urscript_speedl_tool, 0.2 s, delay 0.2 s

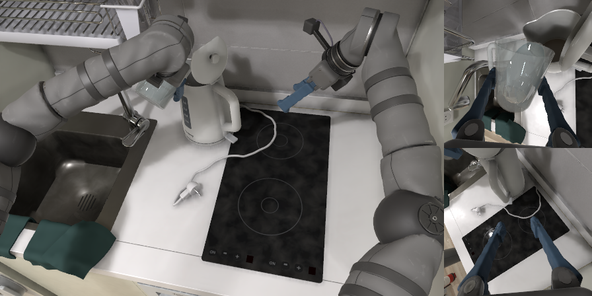R 119 606 607, -47 84 27, 61 9 79, 58. L -202 577 652, -29 81 51, 80 50 -34, 89. Camera 849, -7 79 61, 100 9 0

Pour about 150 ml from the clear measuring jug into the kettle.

speedl(in_tool([0.000, 0.000, 0.000, 0.00, 0.00, 0.00]), a=5) # right
rq_move(136) # right
speedl(in_tool([0.005, -0.003, -0.004, -0.01, -0.16, 0.11]), a=5) # left
rq_move(95) # left
